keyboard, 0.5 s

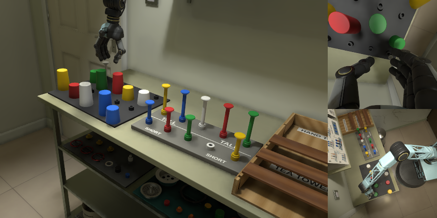R -249 396 1363, -11 99 5, -90 -12 42, 43, tips 0 -34 176, 30 32 178, 0 32 178, -30 32 178. Camera 540, 3 44 90, 100 -6 0

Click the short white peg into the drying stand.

> a29 f9 w52 x1
